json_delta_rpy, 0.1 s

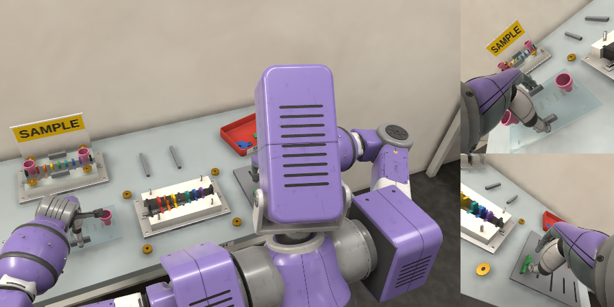R 442 -100 82, 0 0 -100, 100 -5 0, 16, tips 15 25 125, 15 69 125, 7 43 74, -10 40 66. L 498 390 43, 0 0 -100, -100 0 0, 82, tips 15 1 124, 23 -96 125, 6 -96 125, -10 -43 56. Camera -231 289 953, 65 -29 -70, -37 -93 4

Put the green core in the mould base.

{"right": {"position": {"x": -0.6, "y": 0.9, "z": -7.0}}, "left": {"grip": 0.70}}
